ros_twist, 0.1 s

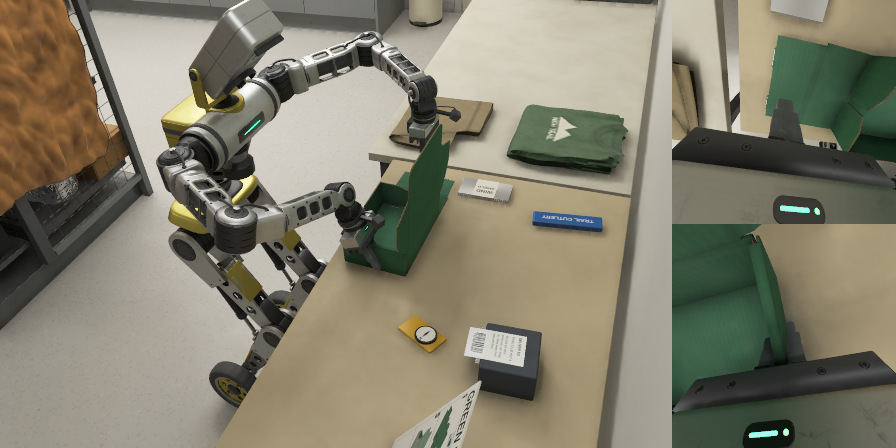R 495 -100 822, 41 1 -91, 2 -100 0, 9. L 475 281 890, 2 -1 -100, 1 -100 1, 0. Base. Camera 1006 -1095 1889, -41 65 -64, 89 45 -10

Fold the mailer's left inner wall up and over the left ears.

right_twist: {linear: {x: 0.000, y: 0.000, z: 0.000}, angular: {x: 0.00, y: 0.00, z: 0.00}}
right_gripper: {position: 0.006}
left_twist: {linear: {x: 0.001, y: 0.099, z: -0.125}, angular: {x: 0.00, y: 0.03, z: 0.01}}
left_gripper: {position: 0.000}
cmd_vel: {linear: {x: 0.000, y: 0.000}, angular: {z: 0.00}}
